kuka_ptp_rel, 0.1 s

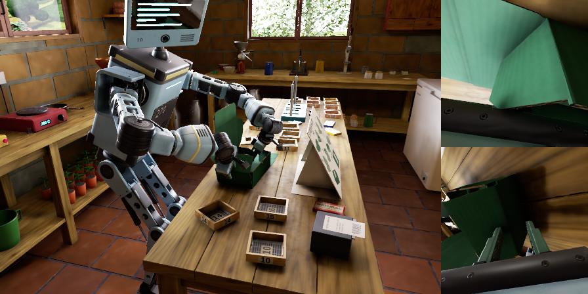R joints 100 59 -97 107 -69 46 42, 456 -179 849, 0 64 -77, -16 -76 -63, 42. L joints 98 12 -97 58 99 -95 -142, 495 107 778, -47 7 -88, -14 -99 0, 2. Torso joints 422. Base. Camera 713 -1303 1406, -24 90 -37, 97 25 -2

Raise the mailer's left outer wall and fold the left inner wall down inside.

R: PTP_REL {A1 0.20, A2 -1.24, A3 -0.04, A4 -0.16, A5 -0.62, A6 -0.42, A7 1.29}
R: GRIP(54.7)
L: PTP_REL {A1 -0.01, A2 0.01, A3 0.00, A4 -0.03, A5 0.00, A6 0.01, A7 -0.05}
L: GRIP(0.0)
